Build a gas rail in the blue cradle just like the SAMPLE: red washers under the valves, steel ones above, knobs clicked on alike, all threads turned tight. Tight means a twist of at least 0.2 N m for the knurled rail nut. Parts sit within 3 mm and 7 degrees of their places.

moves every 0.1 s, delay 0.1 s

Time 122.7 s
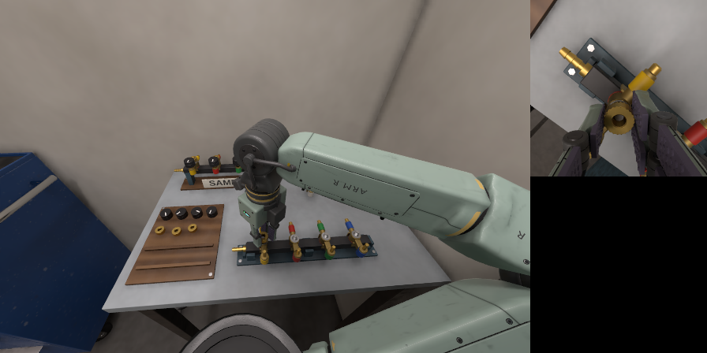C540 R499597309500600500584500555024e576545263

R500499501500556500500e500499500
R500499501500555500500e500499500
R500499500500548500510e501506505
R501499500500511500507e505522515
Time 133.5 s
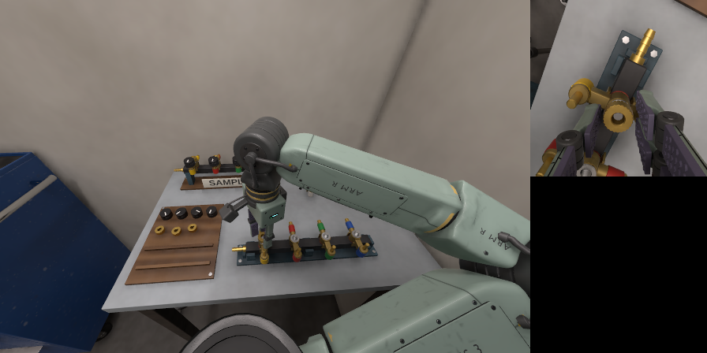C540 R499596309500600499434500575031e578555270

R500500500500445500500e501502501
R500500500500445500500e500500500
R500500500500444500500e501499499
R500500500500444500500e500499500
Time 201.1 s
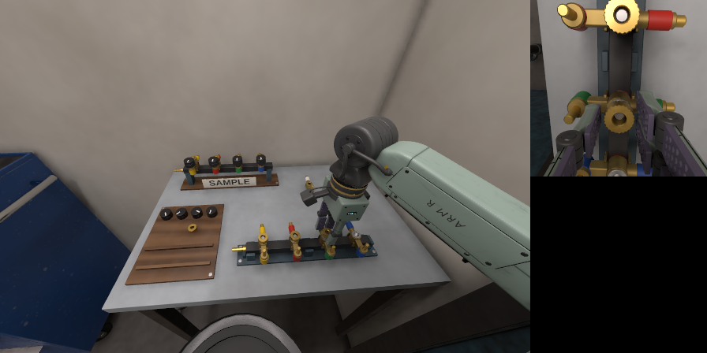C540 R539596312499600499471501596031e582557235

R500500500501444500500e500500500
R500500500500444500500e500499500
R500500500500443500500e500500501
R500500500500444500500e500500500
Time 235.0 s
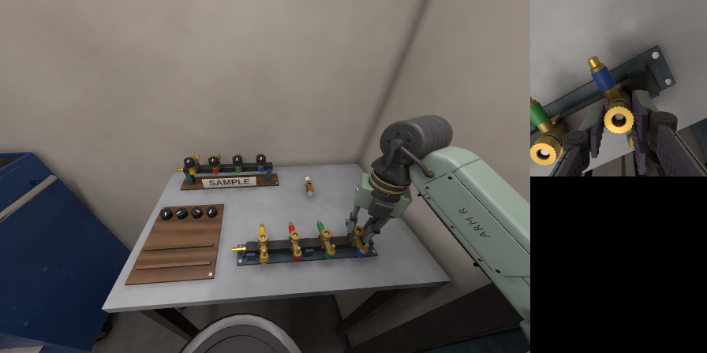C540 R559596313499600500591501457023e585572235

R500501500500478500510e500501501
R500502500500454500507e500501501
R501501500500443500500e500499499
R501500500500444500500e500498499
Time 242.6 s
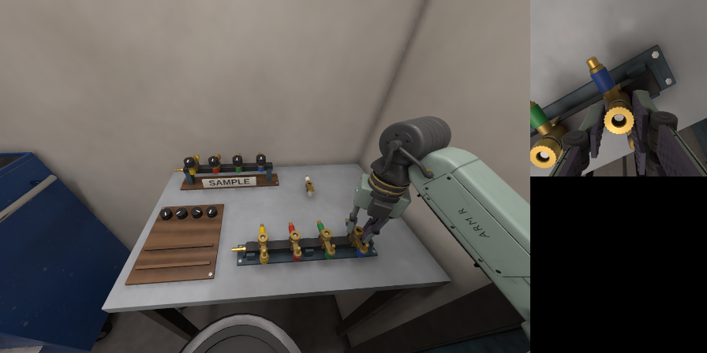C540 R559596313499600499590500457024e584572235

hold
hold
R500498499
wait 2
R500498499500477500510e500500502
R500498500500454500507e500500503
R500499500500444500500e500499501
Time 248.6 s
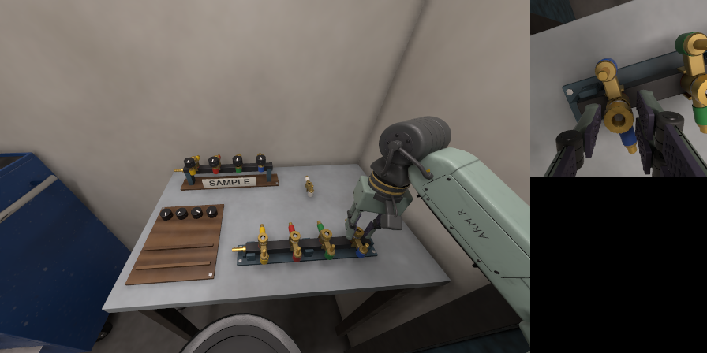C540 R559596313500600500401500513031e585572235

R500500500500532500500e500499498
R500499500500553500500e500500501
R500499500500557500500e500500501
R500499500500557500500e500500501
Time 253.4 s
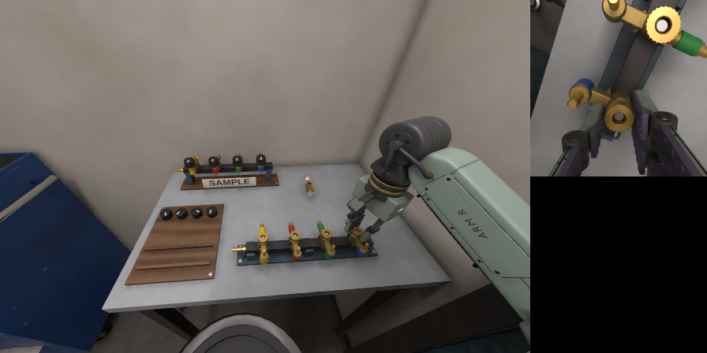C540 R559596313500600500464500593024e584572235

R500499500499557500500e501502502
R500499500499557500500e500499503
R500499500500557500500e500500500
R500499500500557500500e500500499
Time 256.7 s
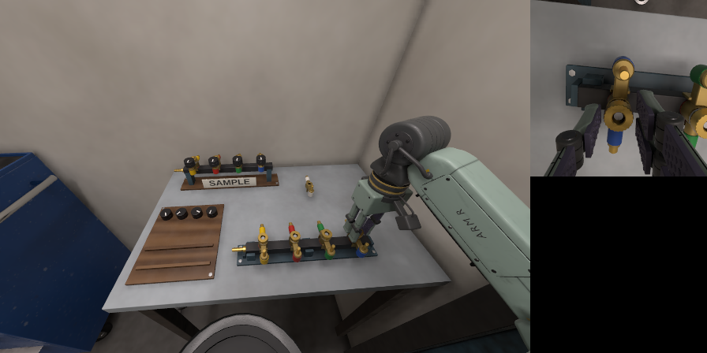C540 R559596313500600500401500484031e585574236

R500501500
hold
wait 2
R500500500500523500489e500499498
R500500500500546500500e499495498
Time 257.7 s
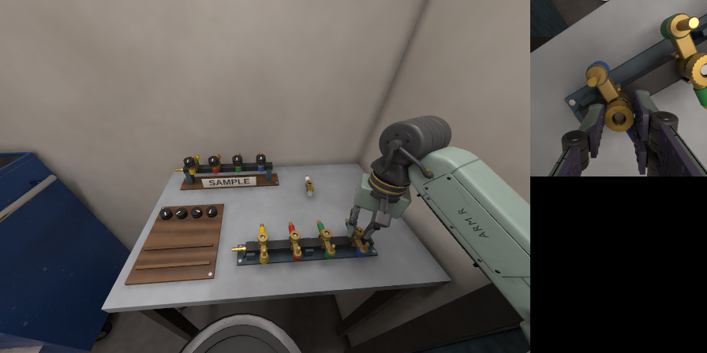C540 R559596313500600500423500563024e585572235

R500500500500556500495e500500499
R500500500500557500500e500499499
R500500500500557500500e500500500
R500500500499557500500e500500503
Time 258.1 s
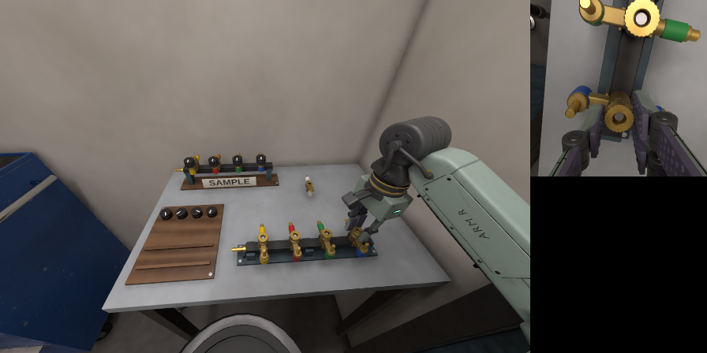C540 R559597313500600500495500600024e585573235

R500500500499556500500e500499501
R500500500500556500500e500500499
R500500500500555500500e500501500
R500499500499556500500e500500503
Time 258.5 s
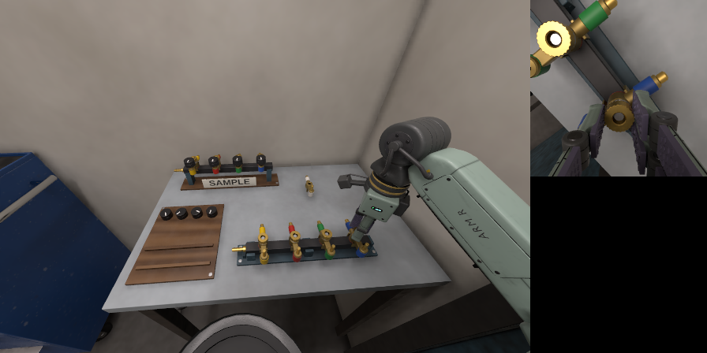C540 R559597313499600500570500571024e585573235

R500499500499557500500e500498499
R500499500500557500500e500499498
R500499500500557500500e500500499
R500499500499550500510e501503502
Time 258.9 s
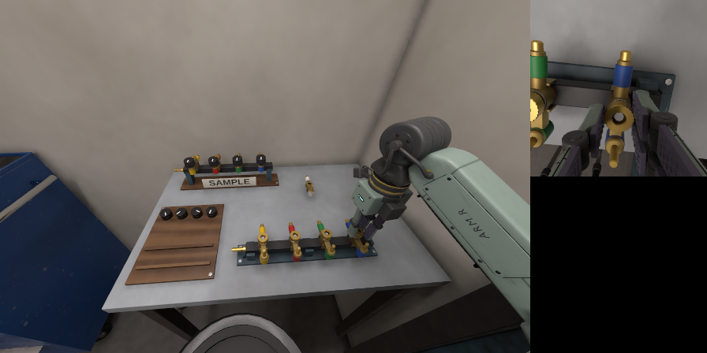C540 R559597313499600500600501496024e585573235

R500499500499513500507e500499502
R500500500500473500500e500498498
R500500500500454500500e500499499
R500500500500450500500e500499500
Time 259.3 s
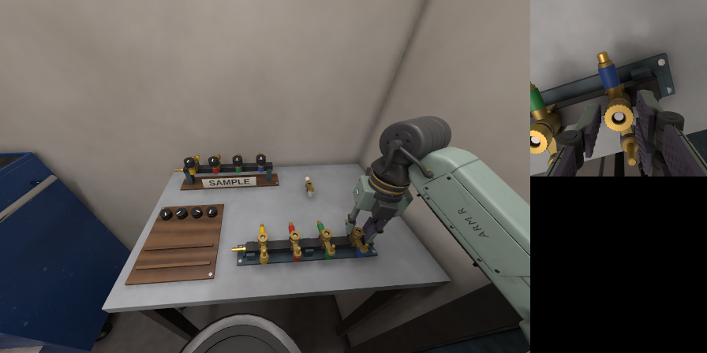C540 R559596313499600499600501493031e585572235

R500501500500450500500e500500500
R500500500501451500500e500501499
R500500500501449500500e500501499
R500500500500450500500e500500500
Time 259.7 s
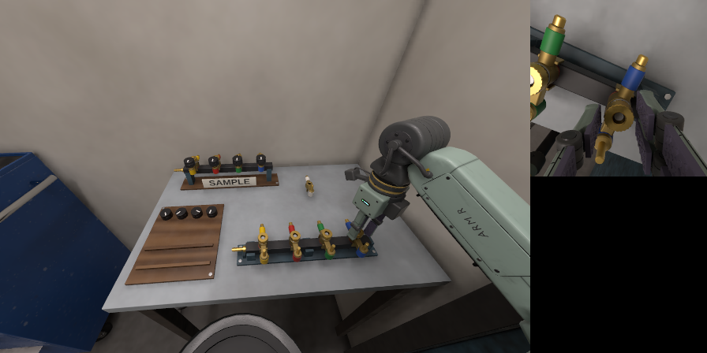C540 R559596313500600500578500563031e585572235

R500500500500450500500e500499499
R500500500500450500500e500500500
R500500500500450500500e500501502
R500500500500450500500e500501501
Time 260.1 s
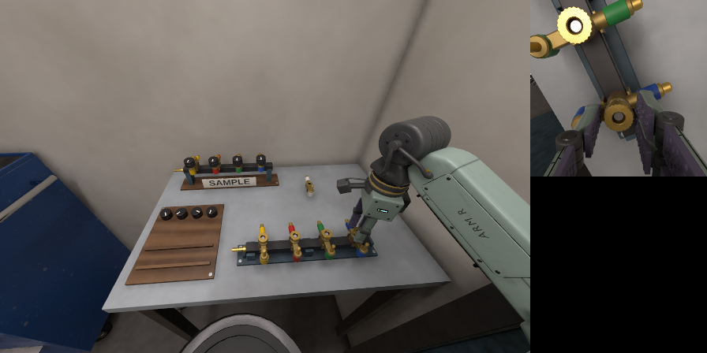C540 R559596313500600500516500599031e585572235

R500500500500450500500e500499499
R500500500500450500500e500499499
R500500500500450500500e500500500
R500500500500457500483e500501501
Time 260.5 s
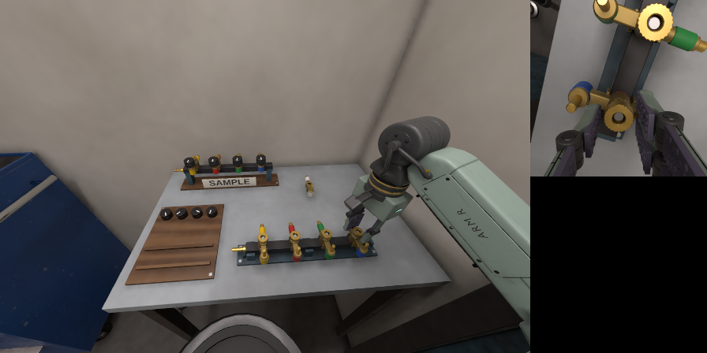C540 R559596313500600500445500584031e585572235

R500500500500492500500e500501502
R500500500500529500500e500500500
R500500500500548500500e500500500
R500500500500551500500e500499498
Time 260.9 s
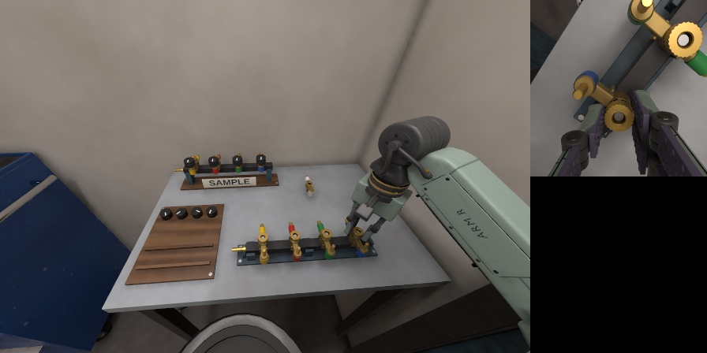C540 R559596313500600500448500585025e585572235

R500500500500553500500e500499499
R500500500500553500500e500500500
R500500500500552500500e500501501
R500500500500551500500e500500499
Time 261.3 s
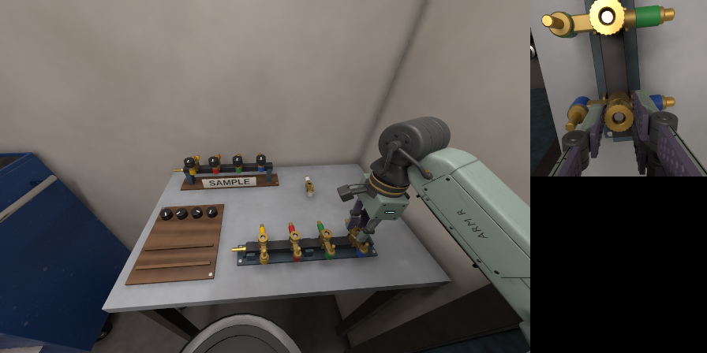C540 R559596313500600500522500597024e585572235

R500499500500552500500e500500501
R500499500499551500500e500498501
R500499500499553500500e500498500
R501500500500554500500e500500498
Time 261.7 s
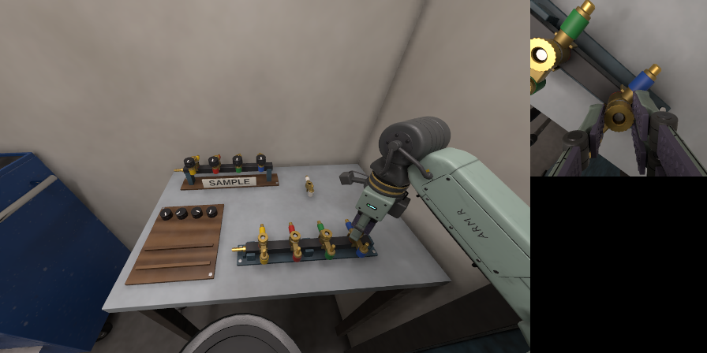C540 R559596313500600499577501564024e585572235

R501500500500553500500e500501499
R500500500500551500500e500500498
R500500499499541499500e500499500
R500500500500529499500
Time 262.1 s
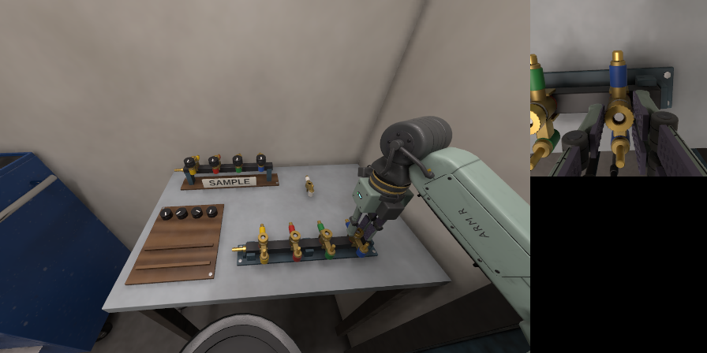C540 R559596313499600500599501486024e585572235

R500500500500519500500e500500500
R500500500500513500500e501506503
R500500500500510500500
R500500499499507500500
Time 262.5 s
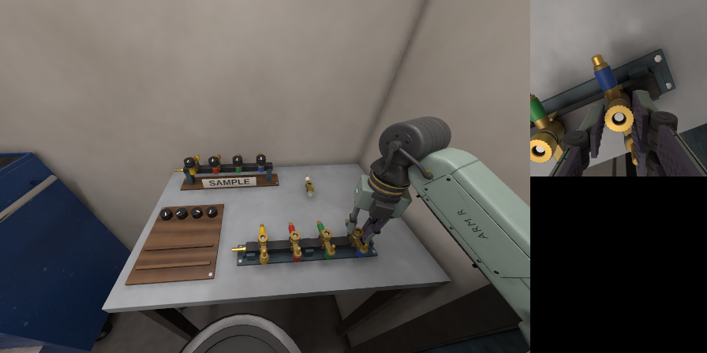C540 R559596313500600500592500462024e585573235

hold
R500500499500503500500
hold
hold
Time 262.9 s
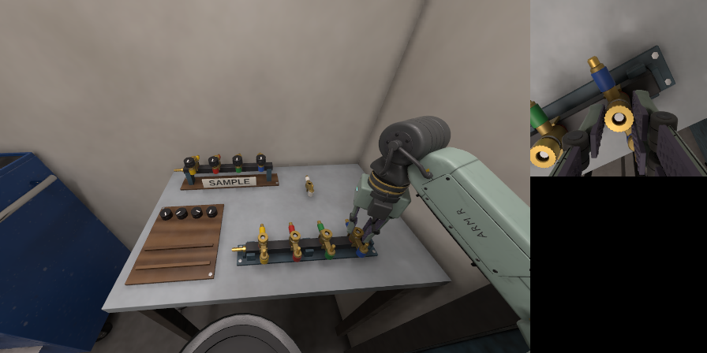C540 R559596313500600500590500457024e585573235

R500500500500500500510
R500500500500500500508
hold
hold
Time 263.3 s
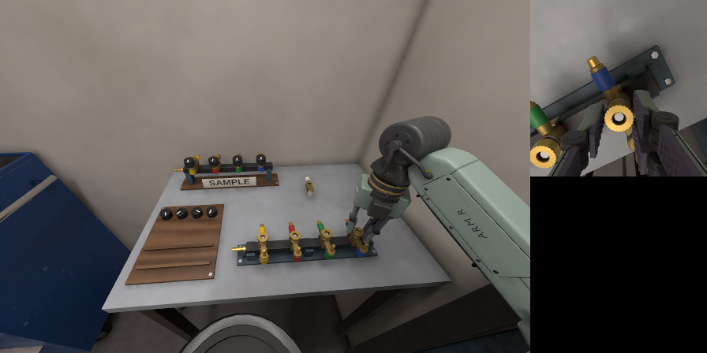C540 R559596313500600500590500457031e585573235

hold
hold
R500500500500482500500e500500500
R500500500500464500500e500499499
R500500500500457500500e500498498
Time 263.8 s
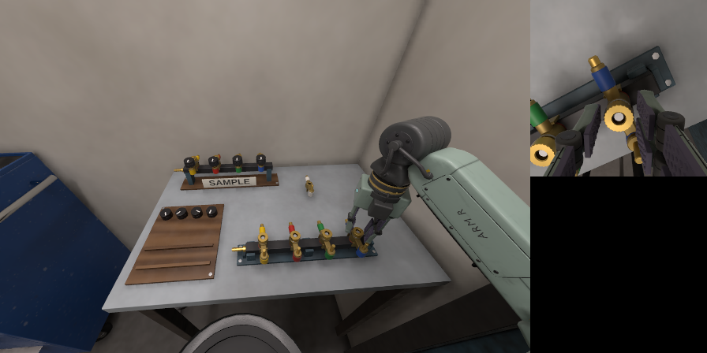C540 R559596313500600500596500474032e585573235

R500500500500458500500e500498498
R500500500500457500500e500500500
R500500500500463500483e500501501
R500500500500494500500e500500500
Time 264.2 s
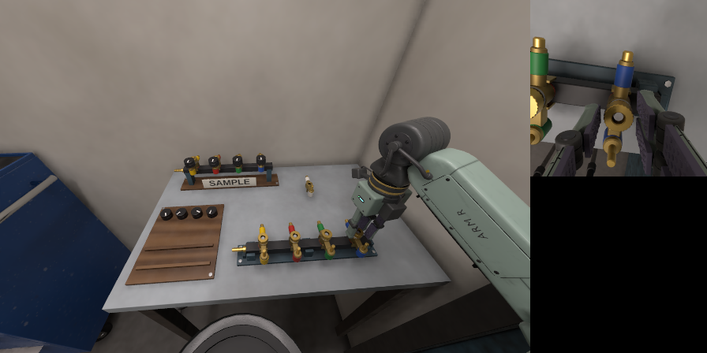C540 R559596313500600500593500536032e585573235

R500499500500528500500e500499500
R500500500500544500500e500500500
R500500500500544500500e500500499
R500500500500537500500e500501501
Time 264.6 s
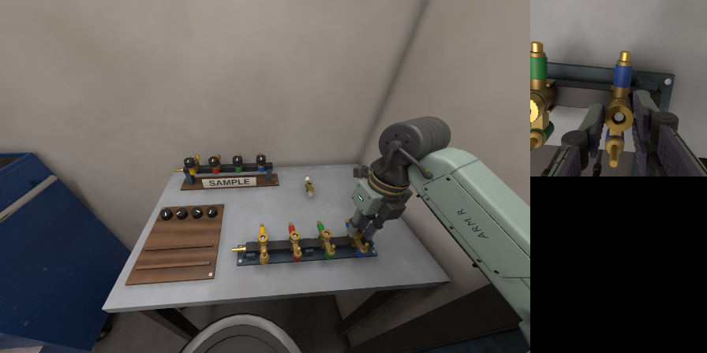C540 R559596313500600500600500500025e585573235

R500500500500527500500
R500500500500518500500
R500500500500513500500
R500500500499510500500e501503502
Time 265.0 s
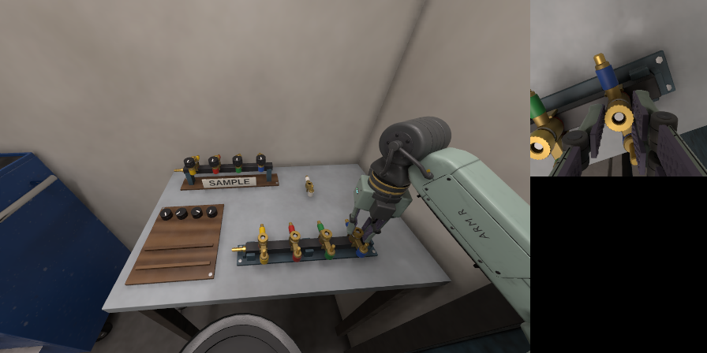C540 R559596313500600500594500465024e584572234

R500500499499508500500
Re501505501
R500500499
hold
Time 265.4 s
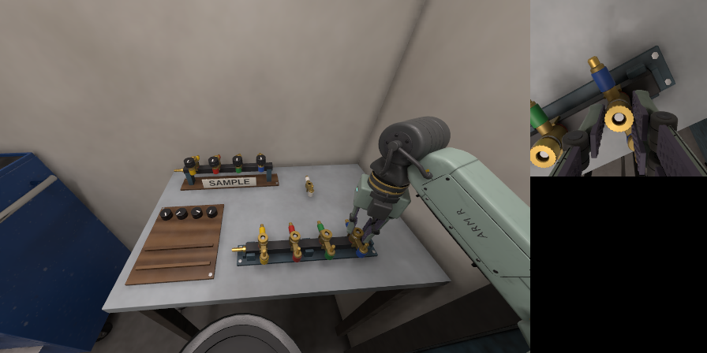C540 R559596313500600500590500457024e585573236

hold
R500500499500500500510
R500500499500500500508
hold
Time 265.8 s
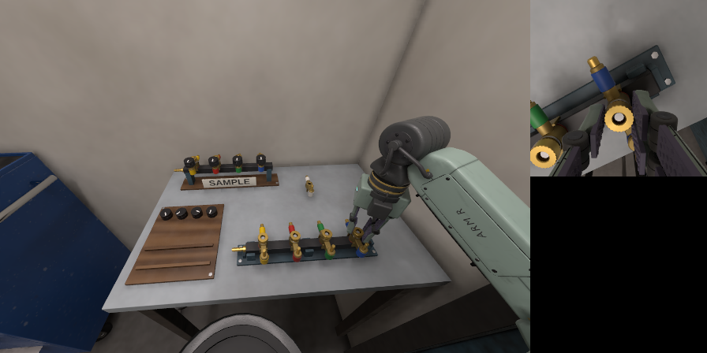C540 R559596313500600500590500457027e585573235

hold
hold
hold
R500500500500482500500e500498498
R500500500500464500500e499495499
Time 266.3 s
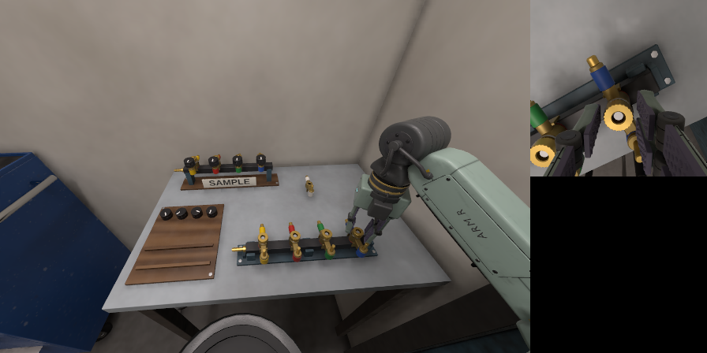C540 R559596313500600500590500457032e585573235

R500500500500457500500e500499498
R500500500500458501500e500500499
R500500500500457501500e500500501
R500500500500463500483e500500501
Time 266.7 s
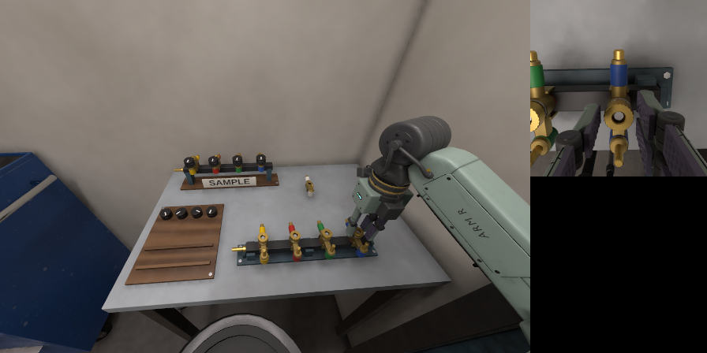C540 R559596313499600499598501521032e585572235

R500500500500494500500
R500500500500527500500e500500499
R500500500500544500500e500501501
R500500500500545500500e500501501
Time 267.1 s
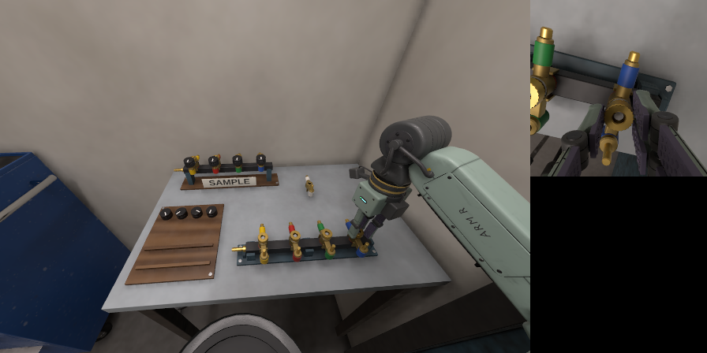C540 R559596313499600500599501516025e585572235

R500500500500536500500e500502502
R500500500500525500500
R500500500500518500500
R500500500500513500500
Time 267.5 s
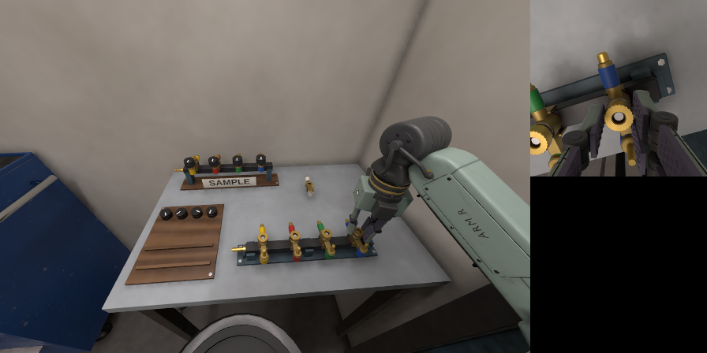C540 R559596313499600500595501469024e584572234

R500500500500510500500e500501502
R500500499500507500500e501507503
R500500499500504500500
hold
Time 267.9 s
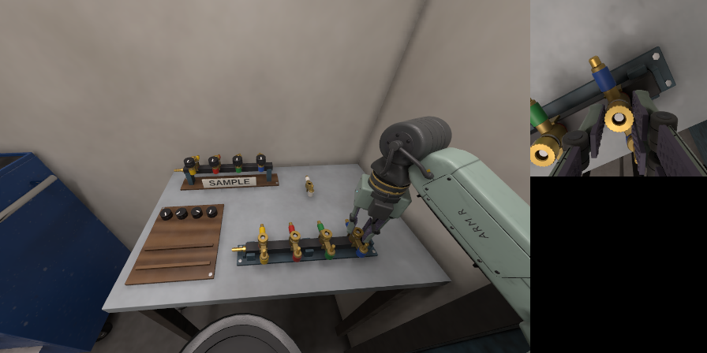C540 R559596313500600500591501458024e585573235

hold
R500500499499501500510
R500500499499501500508
hold
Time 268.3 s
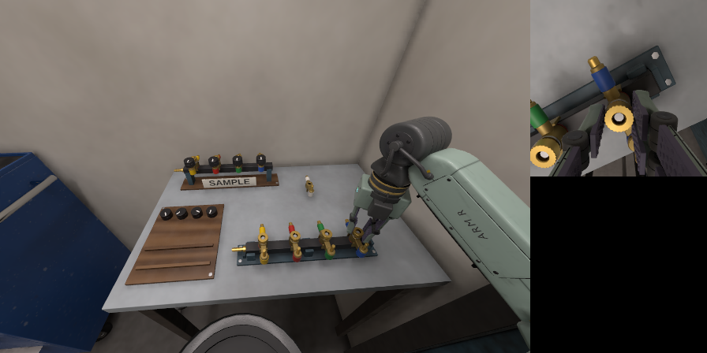C540 R559596313500600500590500457028e585573235

hold
hold
hold
R499491501e499489499
R497482501e498481500
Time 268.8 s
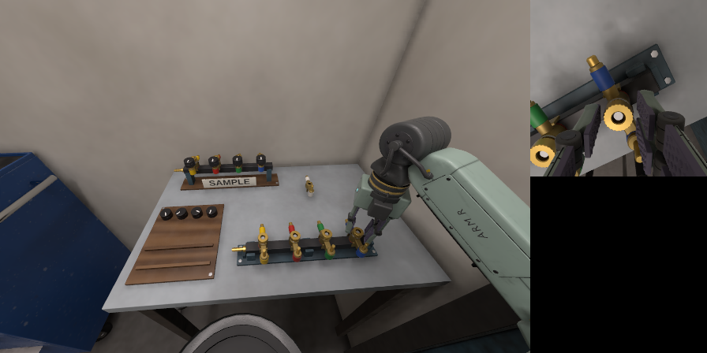C540 R559596313499600499590500457032e584571235

R487481503500502500500e495468499
R476488507500505500514e491457498
R464495511500508500500e487449501
R455501513500510500500e489459511
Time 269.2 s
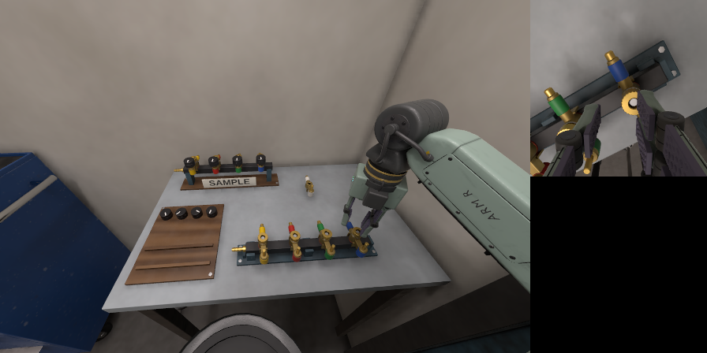C540 R552589315500600499588500452034e581554236

R451504513500511500500e493475523
R449505514501511501500e496487532
R450505514501511501500e497493537
R450505514500512501500e498500545
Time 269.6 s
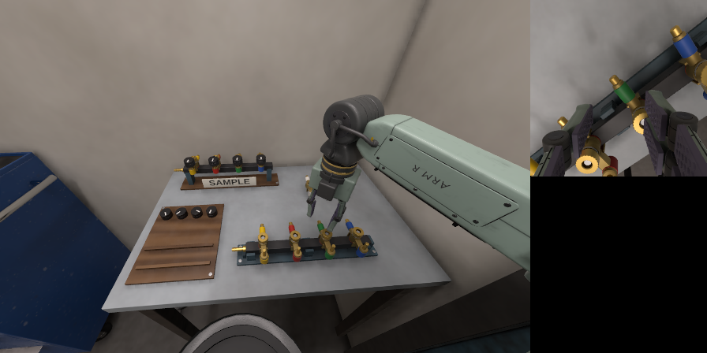C540 R530591321500600500579500439046e578545249

R451505514500512501500e495501547
R450506514501511501500e491502550
R449506514501511500500e488501551
R451507514500511500500e483496548
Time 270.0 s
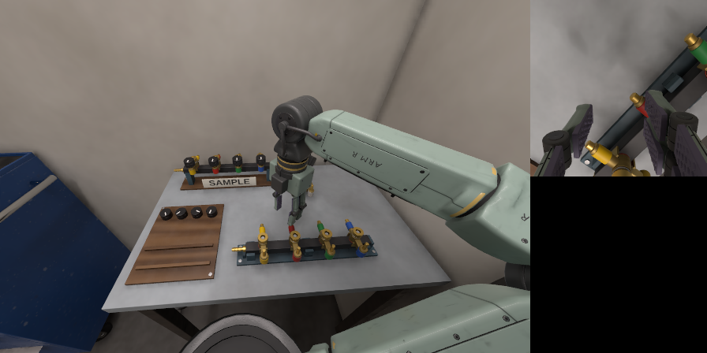C540 R509593327500600500567500426046e575546270

R450507514500511501500e480500550
R450507514500511501500e479508552
R451507514501511501500e474508551
R450507514501512500500e469501546
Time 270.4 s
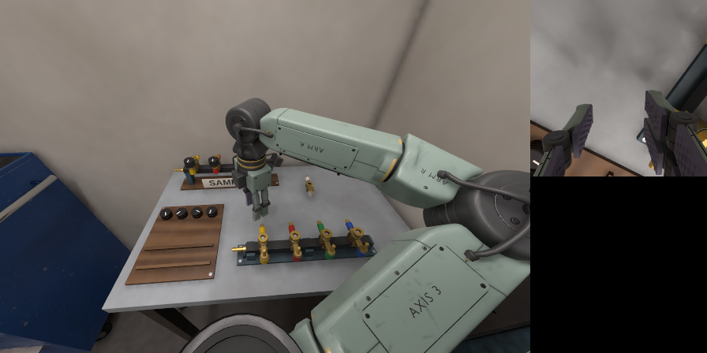C540 R487596333500600499554500416046e564547292

R451507514501511500500e466506545
R450507514500511501500e464505542
R455507513500510501500e466499532
R461507511501509500500
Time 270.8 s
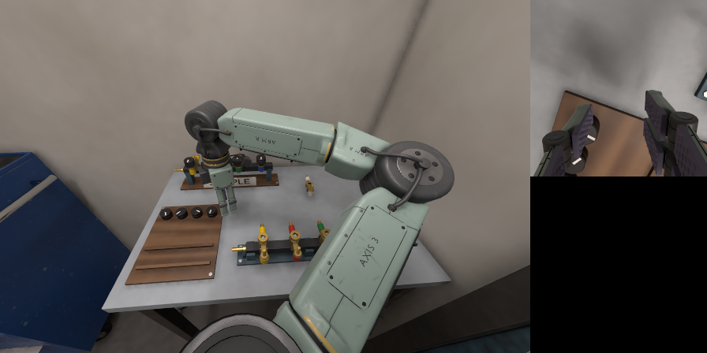C540 R466600339500600499540499408046e549547309

R474511508501506500500
R488514504
R496510501500501501500
hold
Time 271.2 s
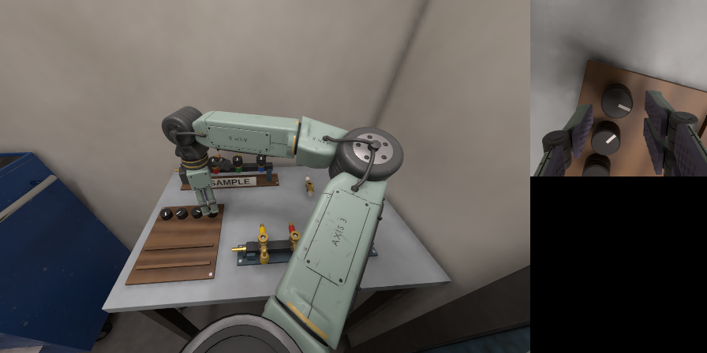C540 R457604341501600500533500406046e543547314

hold
hold
R502506501501504500500
R503512502501508500500
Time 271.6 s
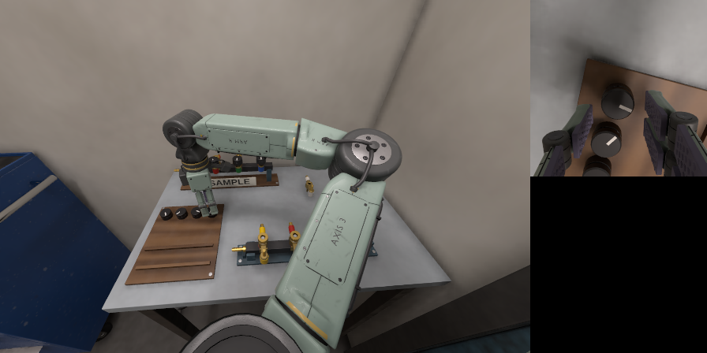C540 R457605342500600500530500405046e543547314

R502515502500507500500
R501514501
R500508500
R500502499
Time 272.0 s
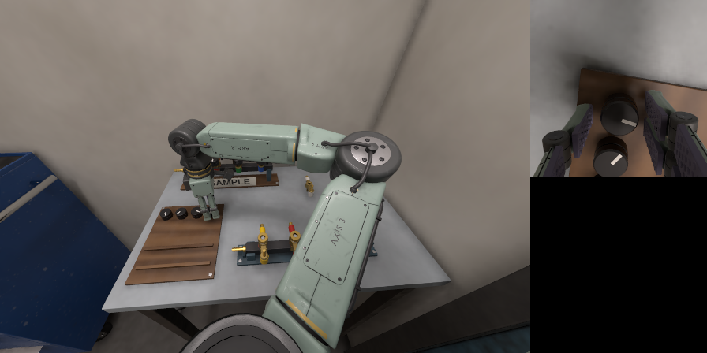C540 R457611342500600500524500403046e543548314

hold
R500500500500500500478
hold
hold
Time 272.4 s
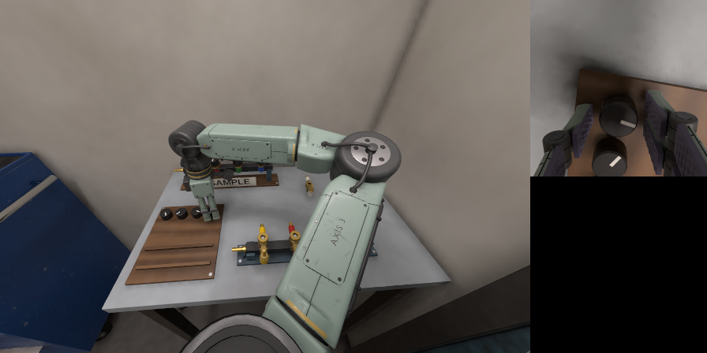C540 R457611342500600500524500403041e543548314

hold
hold
hold
hold
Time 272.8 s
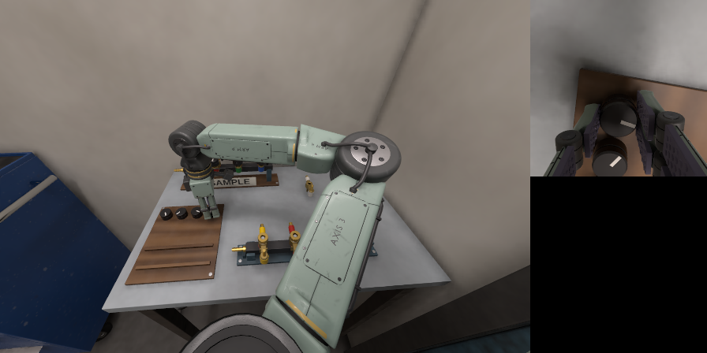C540 R457611342500600500524500403031e543548314

R500499500500500500491
hold
R500500500
hold
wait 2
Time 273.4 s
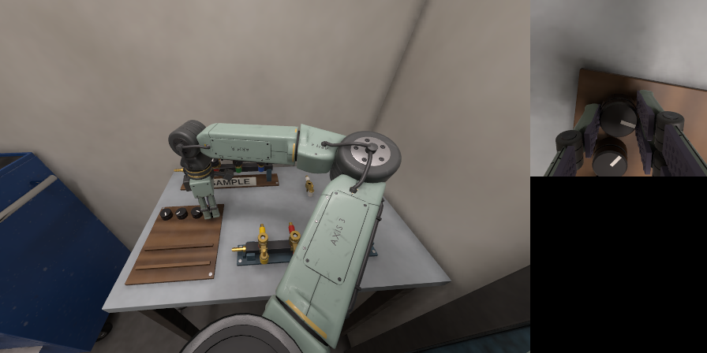C540 R457611342500600500524500403031e543548314

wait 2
R501490500
R504481499
R515478495500499500500
R527480490e523498481
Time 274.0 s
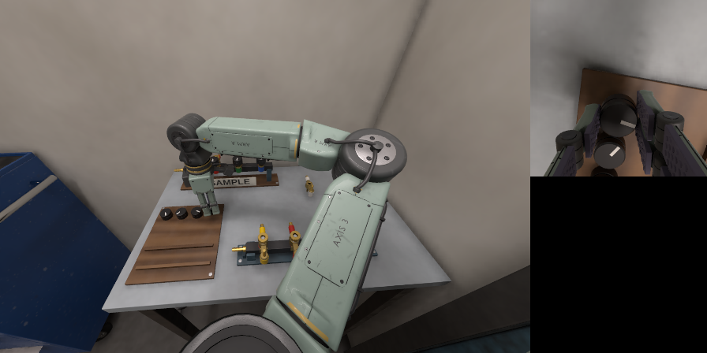C540 R460604341500600501525501403031e546546311

R538483486500498500500
R545486483500498500500
R548488482499497500500
R550488481
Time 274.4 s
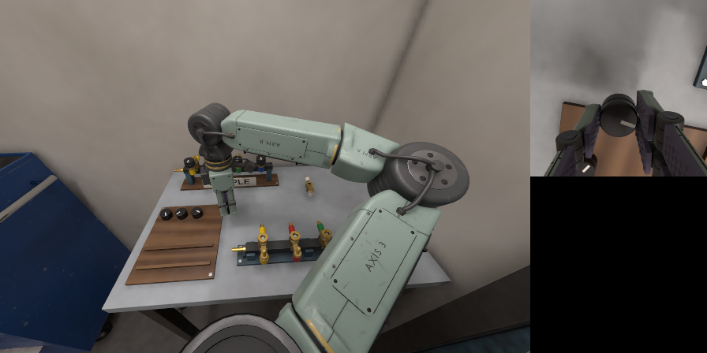C540 R478598334499600501528501404031e561547297

R549488481499498499500e532511460
R548488482500497499500
R548489482499497499500
R550489481499498499500e522505450
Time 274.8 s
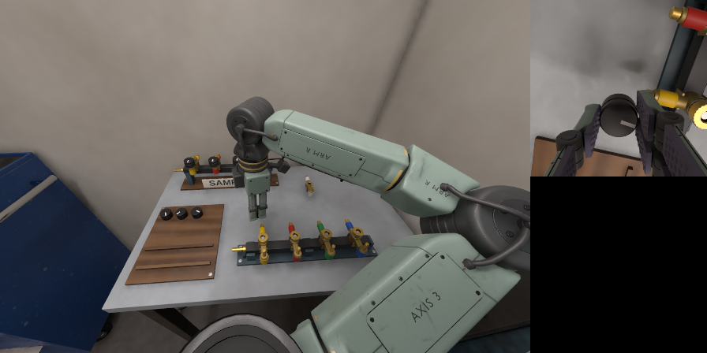C540 R499593326499600501531501405031e574552279

R550490481499498500500e518501445
R550491482499497500500e513497443
R549493482500497499500e508495442
R550494481500497499500e503492440
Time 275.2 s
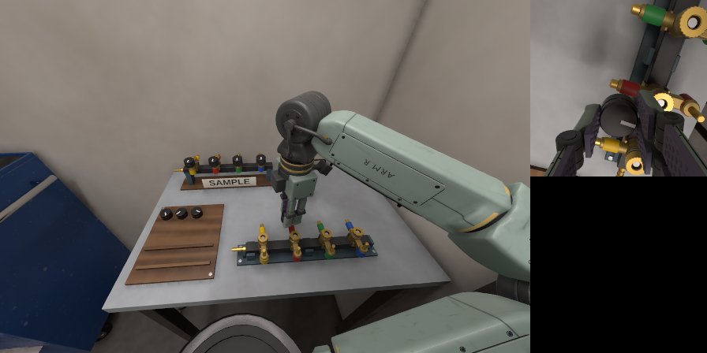C540 R521589318499600501535501406031e580552254

R549495481
R549496482499498500500e505520464
R551497482500497499500e508537475
R547497483500498499500e508542486
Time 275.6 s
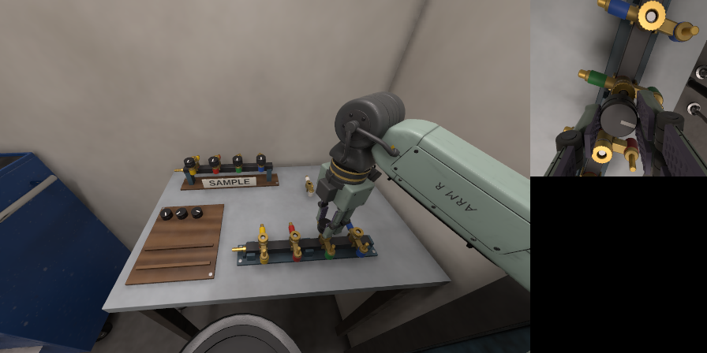C540 R542587310499600501539501408031e583560236

R531498489499499499500e505527493
R512499496e502510500
Re501502502
hold
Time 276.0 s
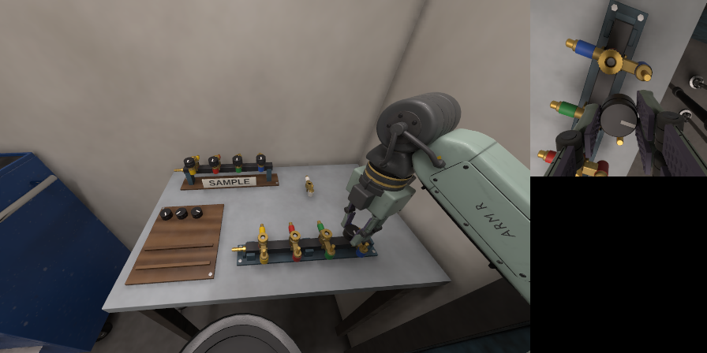C540 R550586307500600500539500408031e584567234

R500500501
hold
hold
R498500501500499500500 B499501498
R497500503 B499502495
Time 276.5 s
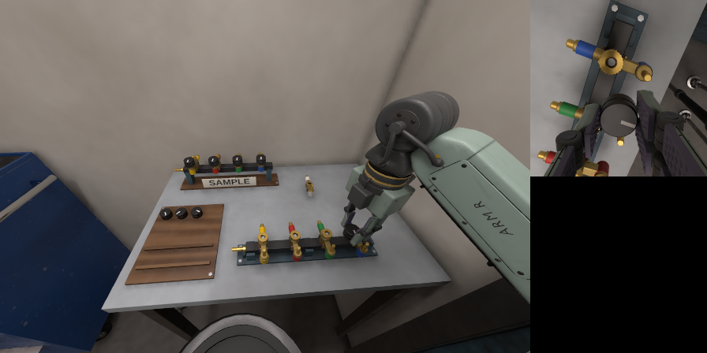C540 R550586307500600500540500408031e584567235

R495500505500498500500 B499504491
R494500507500497500500 B498505487
R492500508500497500500 B498506484
R491500508501497500500 B498507482
